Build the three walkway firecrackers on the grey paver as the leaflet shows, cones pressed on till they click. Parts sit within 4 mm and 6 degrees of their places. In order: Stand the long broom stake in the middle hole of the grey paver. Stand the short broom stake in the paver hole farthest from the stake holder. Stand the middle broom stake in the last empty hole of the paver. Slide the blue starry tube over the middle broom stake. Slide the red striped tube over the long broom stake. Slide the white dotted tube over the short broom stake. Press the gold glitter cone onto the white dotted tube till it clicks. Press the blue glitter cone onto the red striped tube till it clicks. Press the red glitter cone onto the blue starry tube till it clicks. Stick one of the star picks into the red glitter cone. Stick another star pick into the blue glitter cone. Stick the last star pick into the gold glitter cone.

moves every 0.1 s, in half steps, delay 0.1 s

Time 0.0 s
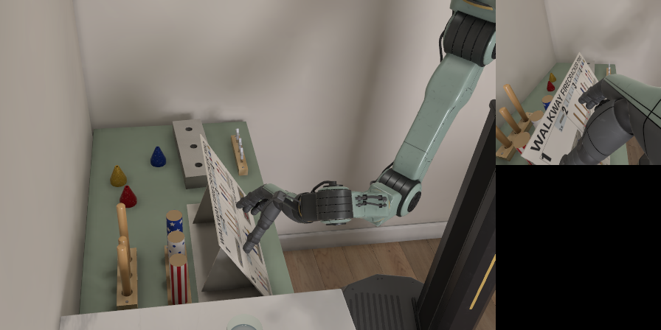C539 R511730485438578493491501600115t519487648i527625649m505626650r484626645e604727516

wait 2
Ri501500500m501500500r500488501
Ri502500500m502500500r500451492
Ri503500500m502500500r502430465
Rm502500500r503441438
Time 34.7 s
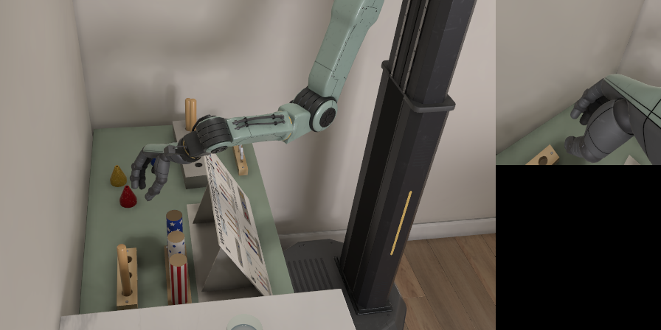C539 R446738515463589472438499578032t520531649i531582650m508582649r487548580e552702565

R489508392498490502500
R486504396498492502500
R485502404498492502500
R485502424498492502500
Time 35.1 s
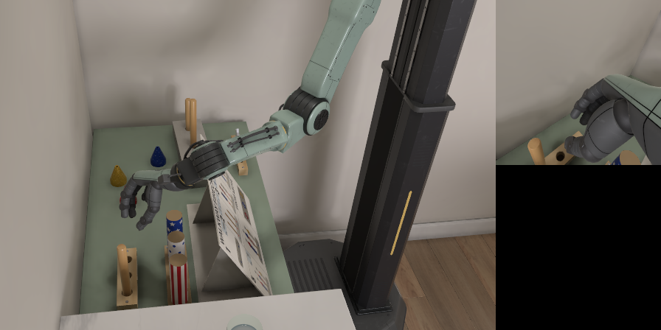C539 R443740489464588468432499574032t520531649i531582650m508582649r487548580e544694552

R487504449
R492502476498498500500
R497500493
hold
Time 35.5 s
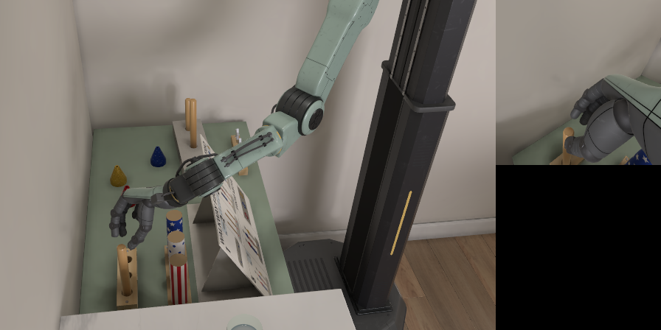C539 R442740481465587467431500572032t520531649i531582650m508582649r487548580e542690547

hold
R495514495
R490532490
R489548492
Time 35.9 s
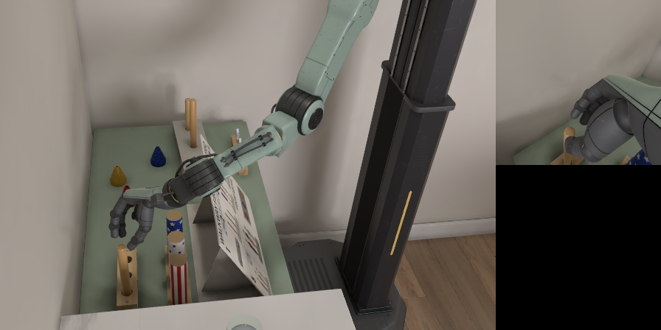C539 R441744480465587466431500572032t520531649i531582650m508582649r487548580e540689545

R493558495t500501500i500498500
R496560497t500505500i500495500m501496500
R500558500
R500544500t500504500i500495500m500496500
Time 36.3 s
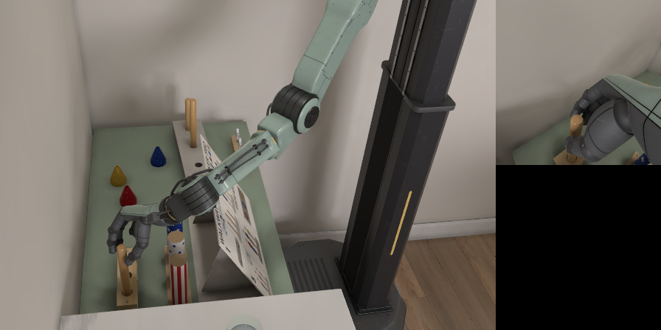C539 R439755480465587467431500572026t520534649i531578650m508580649r487548580e537686542

R502528500t500504500i500495500m500496500
R500514500i500495500m500496500
Rt500504500i500495500m500496500
Rt500499500i500495500m500496501
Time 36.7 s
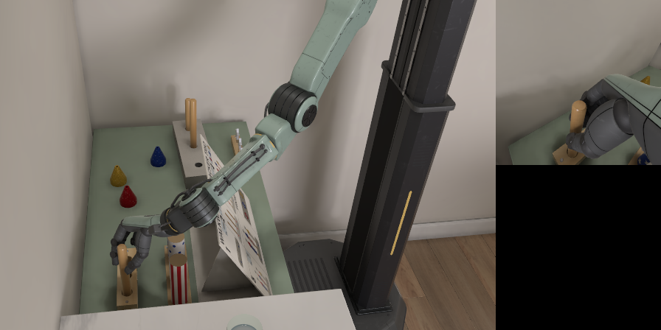C539 R439761479465587466431500572017t520538649i531573650m508575649r487548580e536684541

Rt500501499i500499499m500501500
Rt500506498i499498499m500499499r500500499
Rt501511497i499498498m500498498r500500496
Rt501511498i499496499m500496499
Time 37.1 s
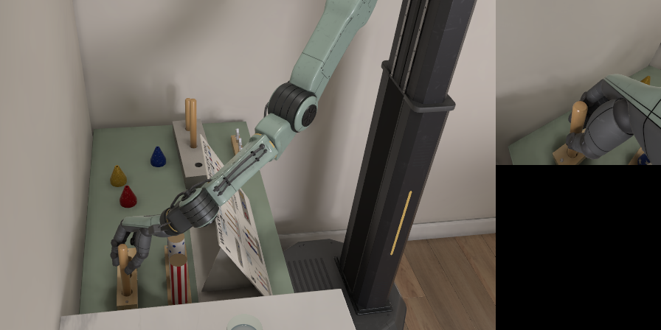C539 R439761479465587466431500572016t519538648i531571650m508574649r487548579e536684541

Rt501509498i499495499r500500496
R500496500m500496498r500500497
R500482500r500500497
R500470500i499495498r500500497
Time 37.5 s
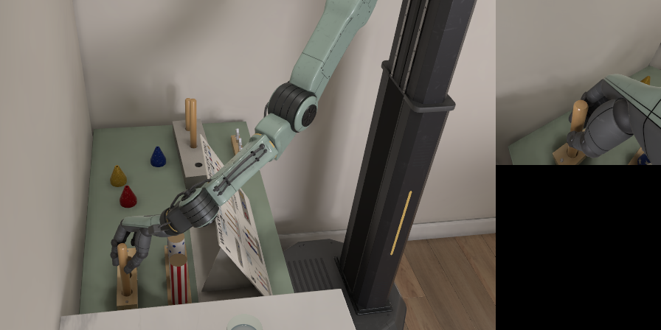C539 R439759479465587466431500572014t520540648i531571650m508574649r487548574e537685541

R501466504r500501497
R502468511
R503474531500502500500r500501497
R503478553500506500500
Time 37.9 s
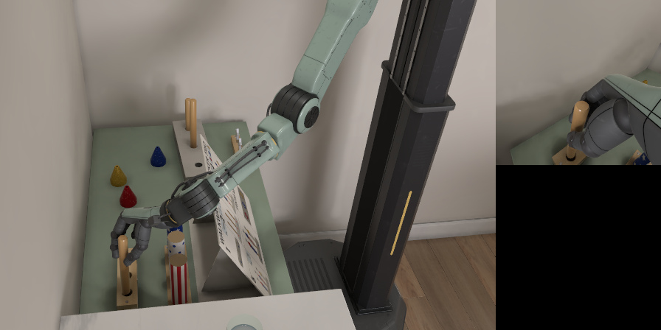C539 R440753481465587466431500572014t520539648i531571650m508574649r487549571e540689546

R504480578500508500500
R506476592500510500500r500502498
R509474601500514500500
R509472601500516502500
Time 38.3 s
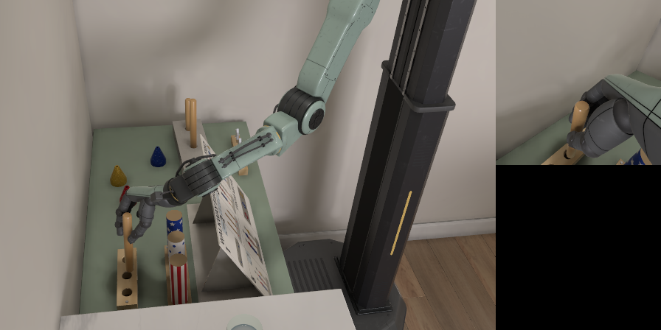C539 R441747502462587469437500578014t520539648i531571650m508574649r487551567e546698559

R509472601500518502500
R509472601500518500500
R509470601502520500500
R509470599502522500500
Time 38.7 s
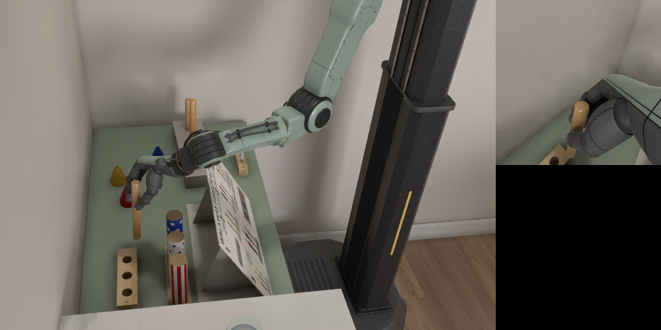C539 R443740525458587474448500585014t520539648i531571650m508574649r487552567e552703569

R511470599500524500500
R515472600500524500500
R517474598502526500500
R521476599502528500500
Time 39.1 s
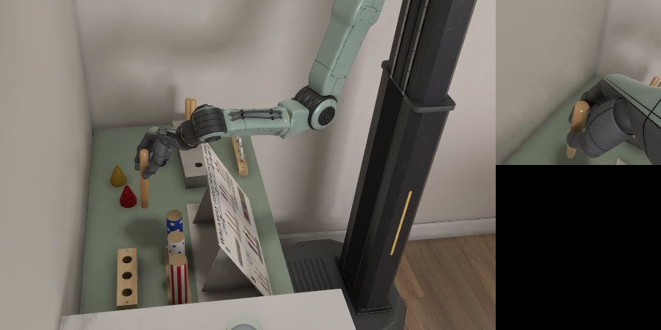C539 R445735544455587481462501592014t520539648i531571650m508574649r487552567e557705576

R525480600502528498500
R527484598502530498500
R534492597502532500500
R540500596502532500500
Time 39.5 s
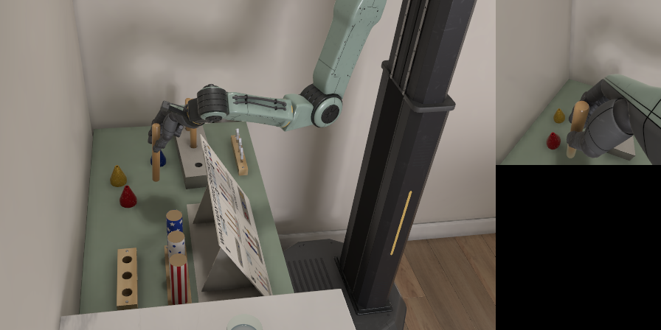C539 R451730566452587491482501598014t520539648i531571650m508574649r487552567e561707582

R548512594502530500500
R554520587500528500500
R557530581500526500500
R558540573502522500500
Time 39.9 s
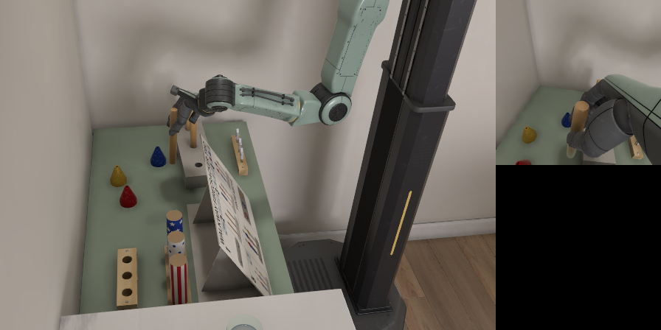C539 R464734589451587502506501600014t520539648i531571650m508574649r487552567e571709588

R558548565502518498500
R553550554502514500500
R542542540502508500500
R528532525500504500500
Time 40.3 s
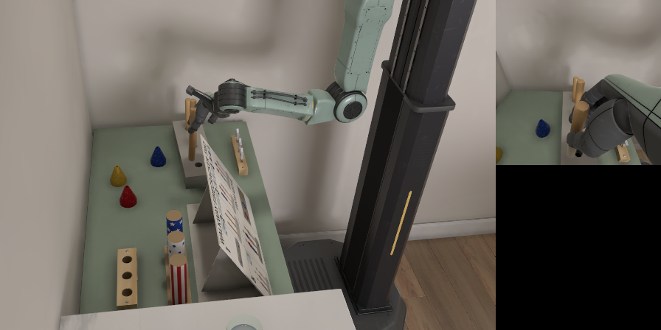C539 R475745602451587508516500599014t520539648i531571650m508574649r487552567e583709593

R512518510
R504506501500502498500
hold
hold
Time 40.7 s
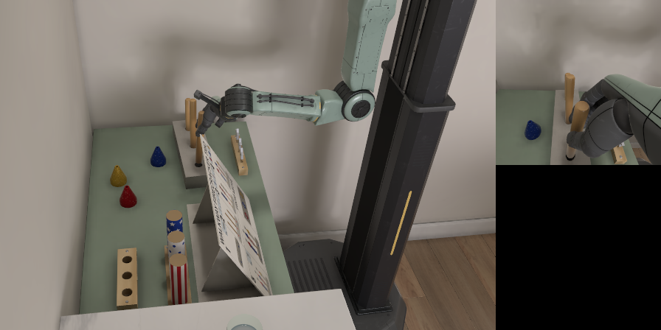C539 R477747603452587508517500598014t520539648i531571650m508574649r487552567e584709593

R498504502
R495508503
R496510501
R498512500
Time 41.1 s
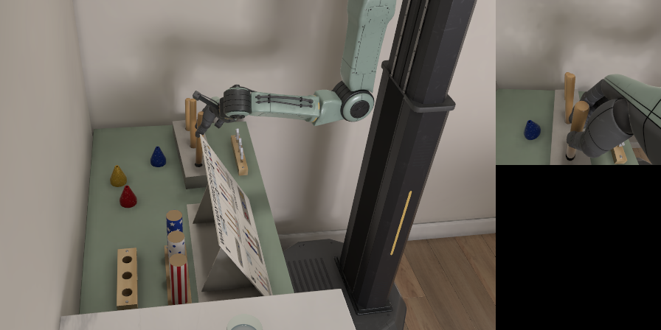C539 R476748603452587508517500598014t520539648i531571650m508574649r487552567e584709593

R500516500
R502518500
hold
R500502500
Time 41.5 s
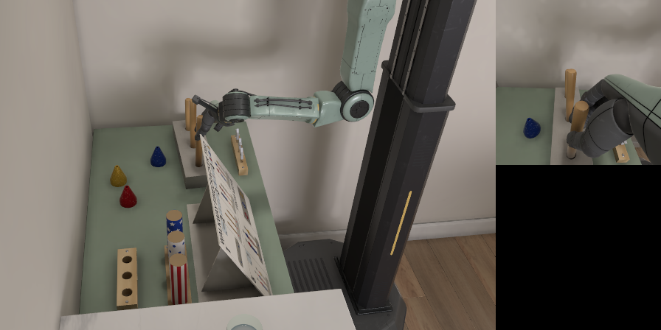C539 R476752603452587508517500598014t520539648i531571650m508574649r487552567e584709593

hold
hold
R498516500
R496534501
R494536501
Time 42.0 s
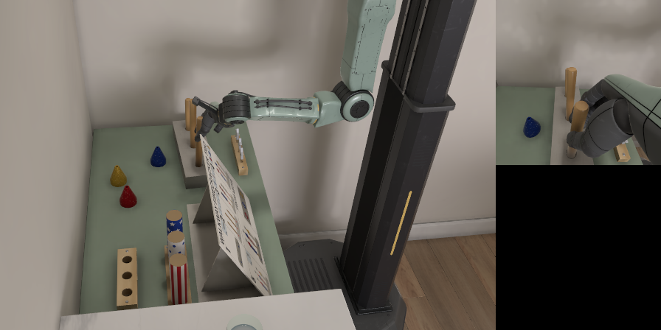C539 R476756604452587508518500598014t520539648i531571650m508574649r487552567e583709593

R494526501t501506498i500497499
R498516502t500502500i500499500m500499500
R500508500t500499500i500501500m500501500
R500504500
